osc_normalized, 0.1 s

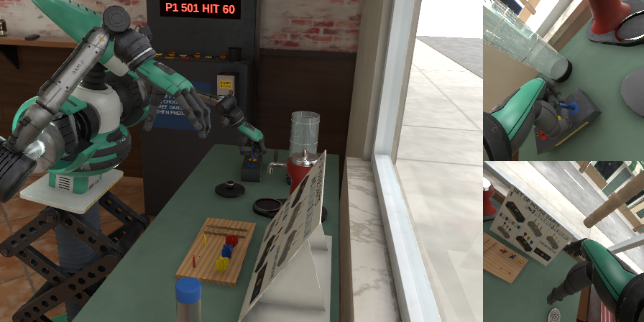R 403 -326 406, 0 0 -100, 100 0 0, 96, tips 15 -12 123, 21 106 124, 4 106 125, -13 107 122, -28 104 102. L 467 398 79, -1 10 -99, -100 5 1, 6, tips 18 -32 106, 18 -62 108, 6 -44 74, -10 -40 65, -21 -39 59. Base. Camera 662 -1153 669, -14 92 -36, 99 16 2

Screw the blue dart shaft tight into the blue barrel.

[0.000, 0.000, 0.000, 0.000, 0.000, 0.000, -1.00, 0.000, 0.000, 0.000, 0.000, 0.000, 0.000, 0.000, 0.000, 0.000, 0.000, 0.000, 0.000, 0.000, 0.000, 0.000, -0.005, -0.002, 0.002, 0.004, 0.000, 0.308, 0.87, 0.000, 0.000, 0.000, 0.000, 0.000, 0.000, 0.000, 0.000, 0.000, 0.000, 0.000, 0.000, 0.000, 0.000, 0.000, 0.000, 0.000, 0.000]
